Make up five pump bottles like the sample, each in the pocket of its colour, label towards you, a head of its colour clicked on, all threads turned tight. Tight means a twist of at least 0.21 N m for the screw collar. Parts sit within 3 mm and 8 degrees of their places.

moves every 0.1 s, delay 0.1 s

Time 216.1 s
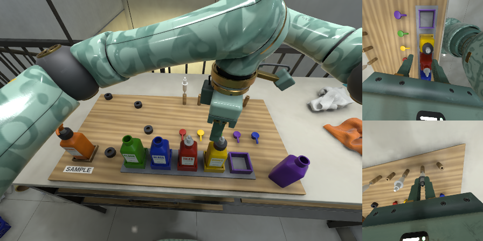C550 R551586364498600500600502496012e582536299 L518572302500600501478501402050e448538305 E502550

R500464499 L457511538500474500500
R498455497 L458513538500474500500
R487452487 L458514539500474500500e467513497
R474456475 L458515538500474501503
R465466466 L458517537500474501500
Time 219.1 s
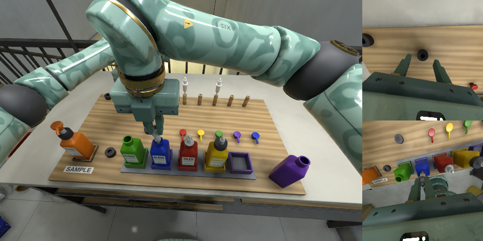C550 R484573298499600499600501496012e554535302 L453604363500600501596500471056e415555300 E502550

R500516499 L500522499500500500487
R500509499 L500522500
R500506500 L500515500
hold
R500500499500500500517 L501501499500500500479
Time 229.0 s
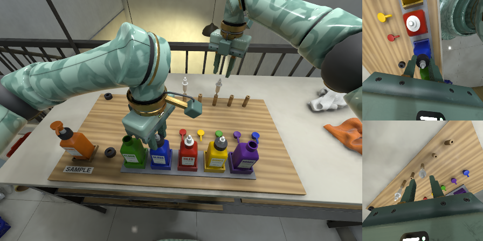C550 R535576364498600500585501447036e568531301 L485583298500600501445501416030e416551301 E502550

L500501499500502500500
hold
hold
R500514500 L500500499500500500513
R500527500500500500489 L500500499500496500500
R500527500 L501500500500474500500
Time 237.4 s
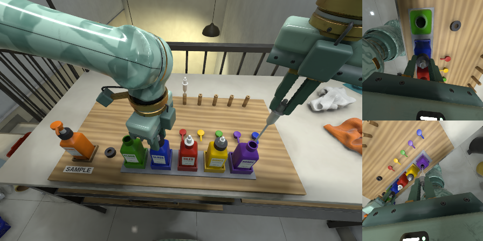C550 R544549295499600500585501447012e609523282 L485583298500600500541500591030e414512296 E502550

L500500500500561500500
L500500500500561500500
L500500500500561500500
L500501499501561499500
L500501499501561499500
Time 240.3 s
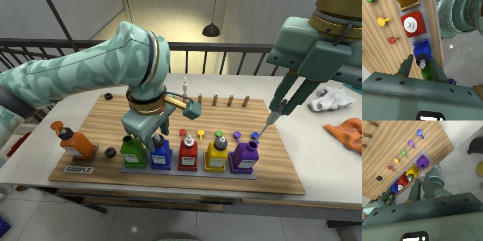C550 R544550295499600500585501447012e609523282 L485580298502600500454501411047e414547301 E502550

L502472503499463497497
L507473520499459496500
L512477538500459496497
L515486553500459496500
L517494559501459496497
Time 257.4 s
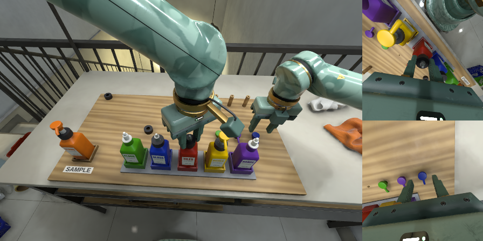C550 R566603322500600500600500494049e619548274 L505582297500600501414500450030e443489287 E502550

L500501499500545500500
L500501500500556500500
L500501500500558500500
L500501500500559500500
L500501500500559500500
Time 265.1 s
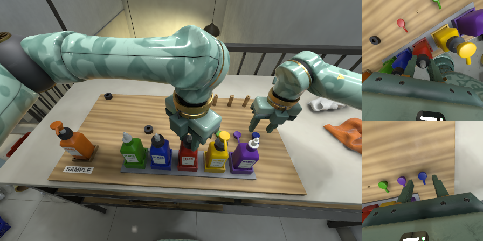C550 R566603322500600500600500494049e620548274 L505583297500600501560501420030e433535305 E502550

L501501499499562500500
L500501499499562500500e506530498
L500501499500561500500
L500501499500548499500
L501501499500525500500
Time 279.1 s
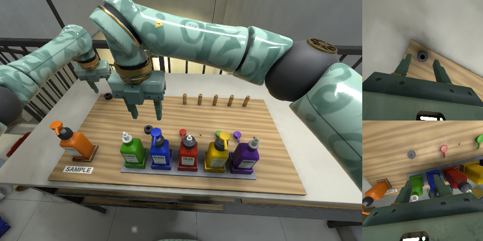C550 R475580316500600499600500494056e544536300 L416603376497599513597500523056e406551297 E502550

R486549527501498501500
R490543518
R495534509
R498519503
R500507501501500500500
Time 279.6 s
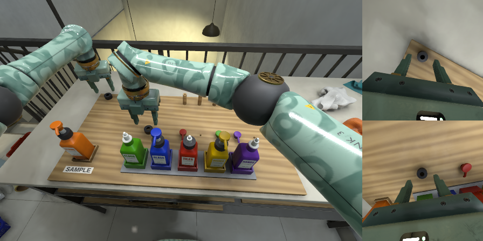C550 R469603328499600499600501496056e534548297 L416603376497599513597500523056e406551297 E502550

hold
hold
hold
R500512499 L500512500
R500523499500500500488 L500523500500500500487
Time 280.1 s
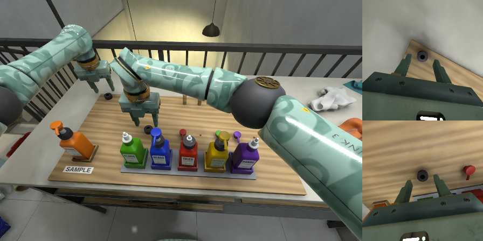C550 R469606329499600499600501496056e533549297 L416605376497599513597500523056e406552297 E502550

R500523500 L500523500
R500515500 L501514500
L501506499
R500502499500500500479 L500502499500500500479
hold
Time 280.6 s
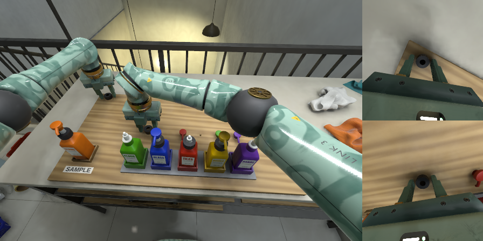C550 R469613329499600499600501496031e533553296 L416612376497599512597500523031e408555297 E502550

R500500499
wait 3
R500499499 L500499500
R500494499 L500494499
R501487499500499500500e503496501 L501486498
R508475496500491500500 L505475493
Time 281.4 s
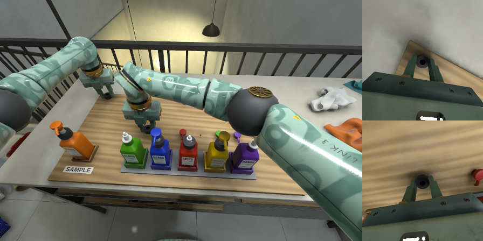C550 R469611328499600499600501496031e533553296 L416611376497599512597500523030e408555297 E502550

R516465492500482500500 L510468485
R530459488500472500500 L517464473
R540458482500464500500 L523463463
R548459478499460500500 L526465457
R551461477499459499500 L528468455
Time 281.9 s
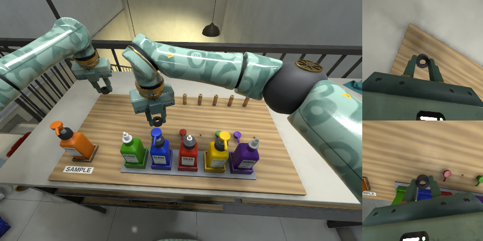C550 R482593323498600501591501540031e549543301 L424594364497599514597500523030e397551292 E502550

R552464477499459499500e555472497 L529471454
R552466476499459499500e552476493 L529473453
R554468475499459499500 L530474452
R555470474499459499500 L530475451
R555472474499459499500 L530476451
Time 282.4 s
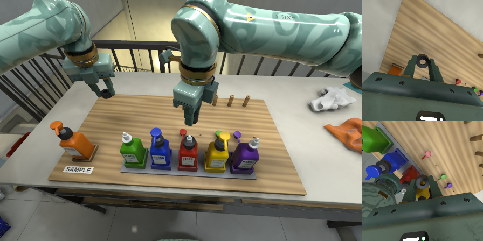C550 R509575311499600501540500592031e578529299 L439579340497599514597500523030e387542286 E502550

R556473474499459499500 L530477451
R557476474499459499500 L531478451
R556481474499460499500 L532478450
R546492478499467499500 L532480450
R533501484499476499500 L530483451499500499500
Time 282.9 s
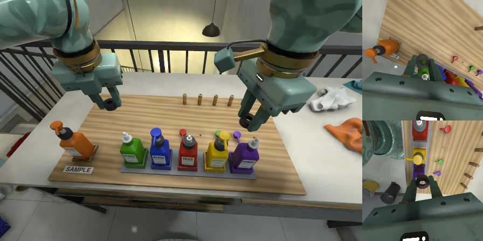C550 R540563297499600501465499594031e609518280 L456567312497599513597500523030e389526286 E502550

R517504492499487499500 L525489459
L519495469
R500500500500499500500 L510498483
R500499500
hold
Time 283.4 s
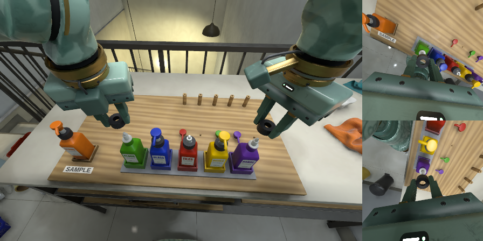C550 R544564295499600500454500589031e614519277 L464564299498599513597499523030e394520288 E502550

hold
hold
R500515500 L501516499
R499529500 L501530499500499501500
R499532500 L500533500500493500500
R500525499500498500500 L500527500500483500500
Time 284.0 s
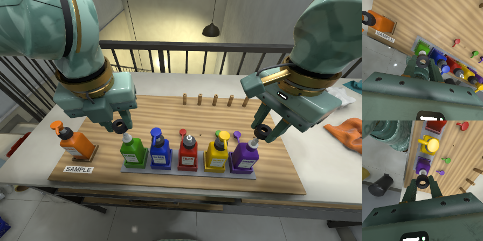C550 R544571295499600500454500589031e614522278 L465570299497599512597500523030e394524289 E502550

R500517498500490500500 L500518499500467500500
R501511499500480500500 L500510499501453500500
R501507500500466500500 L500506499501446500500
R500504500500454500500 L500504499500445500500
R500502499500448500500 L500502499500445500500
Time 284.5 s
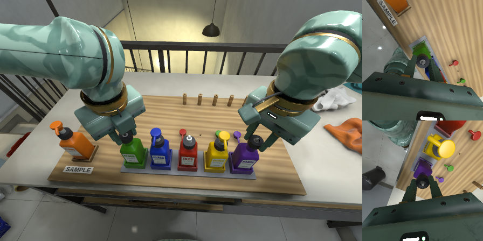C550 R544580295499600500431500572031e614526278 L465580299491599509564499577030e397521290 E502550

R500501499500446500500 L500501499500445499500
R500501499500445500500 L500501499500445499500
R500502500500445500500 L500501499500449500500
R500503500500446500500 L500500500500468500500
R501503499499451500500 L500500500500488500500
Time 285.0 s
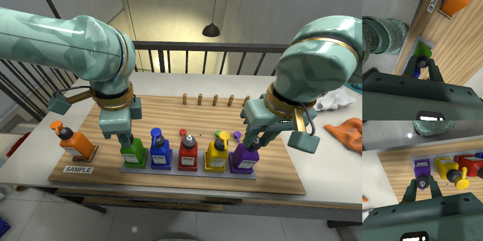C550 R544580295499600500404499473031e614522277 L465581299488599497465499594030e401511289 E502550

R501503499500468499500
hold
hold
L501499500
hold
hold
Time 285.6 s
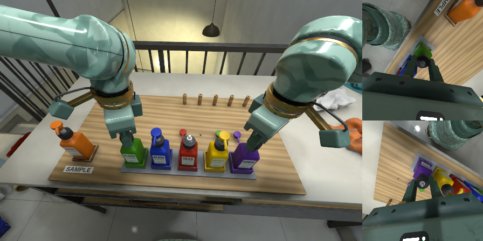C550 R544580295499600500420500439031e614521277 L465581299489599496461499592030e401511289 E502550

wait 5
R500500499500510500500
R500497499500521500500
R500497500500534500500
R500499500500544500500
R500502499500550500500
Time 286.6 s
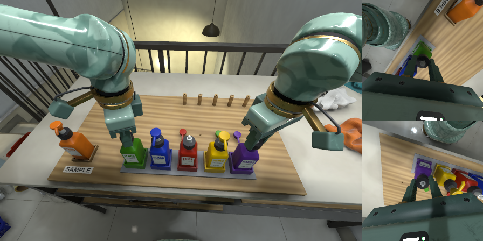C550 R544580295499600500407499464031e614521277 L465581299489599496461499592030e401510289 E502550

R500503499500553501500 L500500500
R499502499500553501500
R499502500500549500500
R500501500500531500500
R500501499500512500500
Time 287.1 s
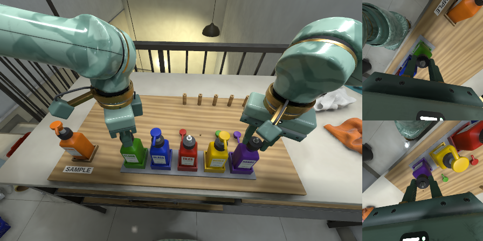C550 R544581295499600500418499557031e614527278 L465581299489599496461499592030e401511289 E502550

hold
hold
R500499500
hold
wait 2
R500501500500476500500 L500501500
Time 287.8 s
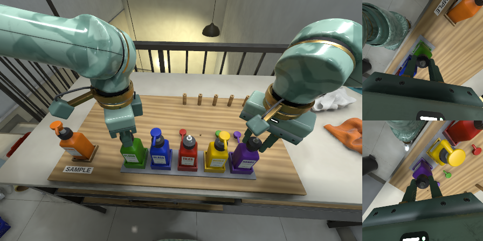C550 R544581295499600500421499561031e614527278 L465581299489599496461499592030e401511289 E502550

R500503500500460500500 L500502500
R500503499500489500500
R500501499500531500500 L500500499500500500515
R500501499500554500500
R500501499500559500500 L500500500500496500500
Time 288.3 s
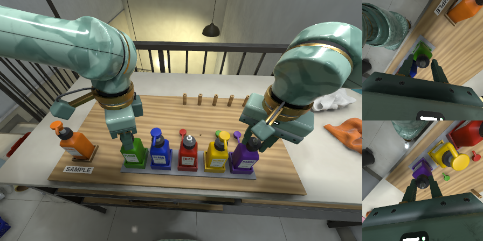C550 R544582295499600500420499560031e614526278 L465582299489599496461499592045e401511289 E502550

R500501499500559500500 L500499499501478499500
R500500499500559500500 L501498499502459498500
R499500500500559500500 L501498499502449497500
R499500500500559500500 L501499499503446497500
R499500499500558501500 L500499499503446498500
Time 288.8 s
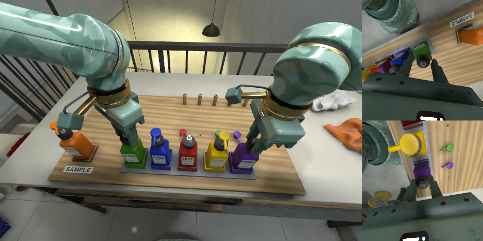C550 R544582295500600500513500599031e614531279 L465581299495600494416499554045e400507286 E502550

R500500499501558501500 L500499499503447499500
R500500499500558500500 L500500500503447500500
R500500500500558500500 L500500500503446501500e503484492
R499500500500558500500 L500500500503446501500e503490495
R499500499500558501500 L499501500503450501500
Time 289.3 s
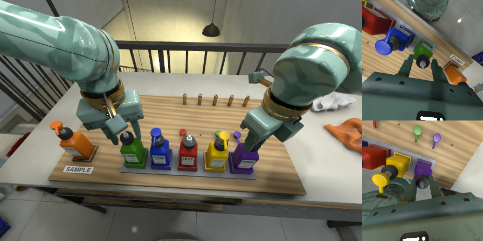C550 R544582295500600500596500527031e614538281 L465582299501600499413500452045e401498281 E502550

R499500499500558501500 L499501500502468501500
R499500499500558501500 L500500500501488501477
R499500499500558501500
R499500500500558501500
R499500500500558501500
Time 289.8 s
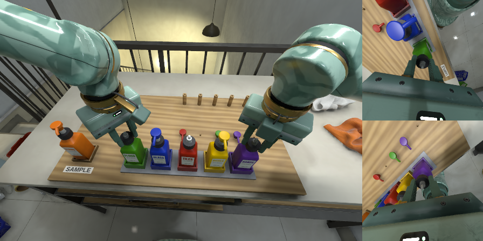C550 R544582295499600500578501437031e613544281 L465582299499600501430500429030e403495280 E502550

R499500499499558501500
R499500499499557501500e499510500 L500500499500500500490
R499500500500558500500
R500500500500558500500
R500500499500554500500
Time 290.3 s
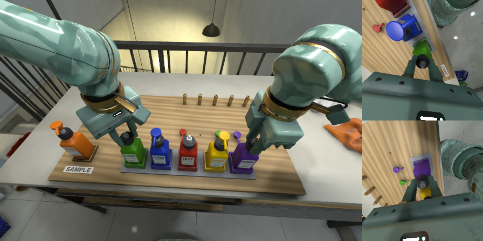C550 R544582295499600500484500401031e611550282 L465582299499600501430500429030e403495280 E502550

R500500499500534500500
R500500499500513500500
hold
hold
R500500499499500500500
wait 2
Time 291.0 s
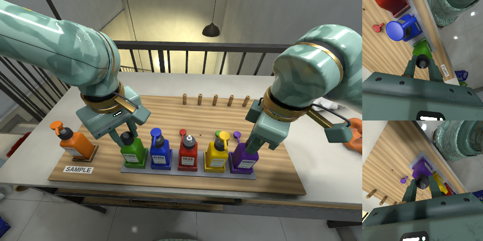C550 R544583295499600500446500416031e610553282 L465582299499600501430500429030e403495280 E502550

R499500499500500500513 L499500500
R500500499500496500500 L499500500500504500500
R501500500499475500500 L500501500500524500500
R501499500499452500500 L500501500500545500500
R501499500500441500500 L500501500500556500500
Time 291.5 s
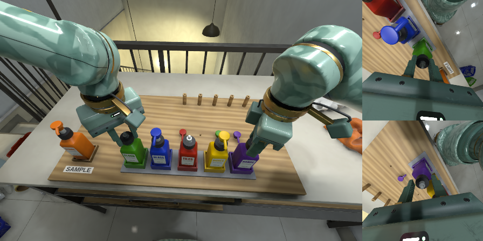C550 R544583295499600500478500402044e611551282 L465582299499600501410500455030e400499281 E502550

R500500500500439500500 L500501500500558500500
R500500500500438500500 L500501500500558500500
R501499500500438500500 L500501500500559500500
R500499500500438500500 L500501500500559500500
R500499499500438500500 L500501500500559500500
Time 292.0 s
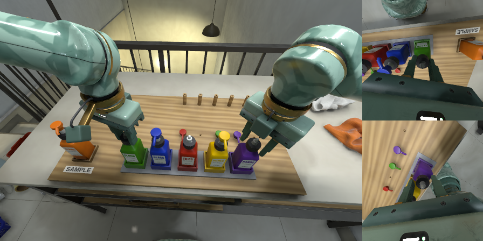C550 R544583295500600500578500438044e613542281 L465582299499600501417499556030e396510285 E502550

R500500500500438500500 L500501500500559500500
R500500500500439500500 L500501500500559500500
R500499500500439500500 L500501500500558500500
R500499499500438500500 L500501500500558500500
R501499499500438500500 L500501500500559500500
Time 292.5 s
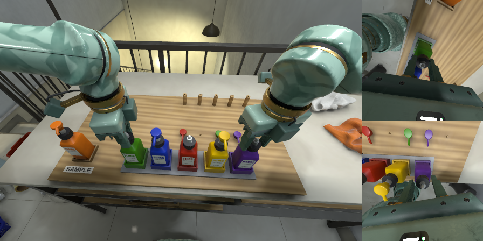C550 R544583295500600500594500533044e614536280 L465582299499600501497499600030e394518287 E502550

R501500500500439500500 L501501500500559500500
R500500500500439500500 L501501500500559500500
R500499500500438500500 L500501500500559500500
R500499500500438500500 L500501500500558499500
R500499499499438500500 L500501499500558499500
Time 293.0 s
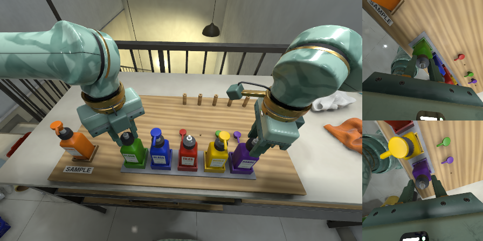C550 R544583295500600500510500599044e614530279 L465582299499600501586500551030e393527289 E502550

R500500500499439500500 L500501499500559500500
R500500500500443500500 L500501499500559500500
R501500499500463500500 L500501500500558500500
R500499499500486500479 L500501499500558500500e504523503
L500501499500558500500
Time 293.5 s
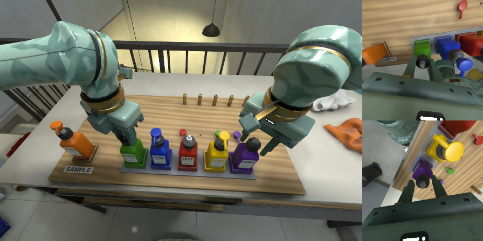C550 R544583295499600500430499571044e614526278 L465583299500600501586500450030e393537290 E502550

L500501500500558500500
L500501500500559500500
R500500499500504500500 L500501499500559501500
R500500500500525500500 L500501500500558501500e506514502
R500500500500548500500 L500501500500554500500
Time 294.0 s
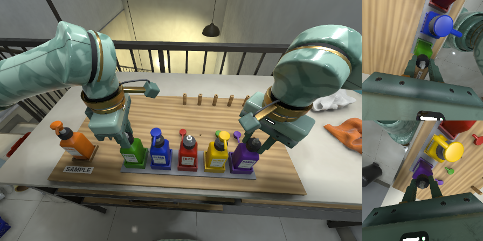C550 R544583295499600500440500580031e614526278 L465583299500600501488501401030e396549292 E502550

R500500500500559500500 L499501500500535500500
R500500500500561500500
R500500500501562500500 L500501500
R499500500501562500500
R499500500501562500500
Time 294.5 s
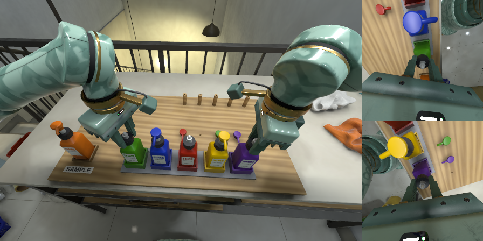C550 R544583295499600500545501590031e615532279 L465583299500600501458501409030e396552292 E502550

R500500500501562500500
R500500500501562500500
R500500500501562500500
R500500500500561499500
R500500500500562499500
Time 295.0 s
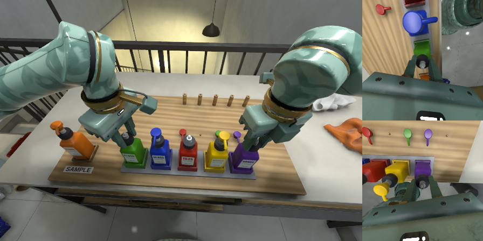C550 R544583295499600500600501510031e614537280 L465583299500600501458501409030e396552292 E502550

R500500500500562500500
R500500500500562500500
R500500500500561499500
R500500500500562499500
R500500499500562500500
